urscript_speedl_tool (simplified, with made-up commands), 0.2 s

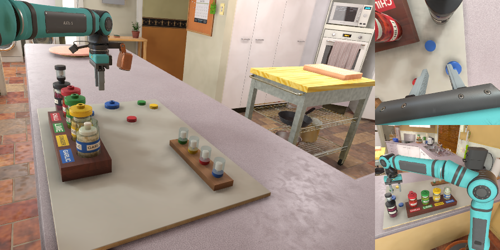R -306 308 1021, 0 100 0, -49 1 87, 44. Camera 432, 4 40 92, 100 -9 0

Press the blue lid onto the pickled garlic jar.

speedl(in_tool([-0.134, 0.116, 0.121, 0.00, 0.00, 0.00]), a=5)
rq_move(152)
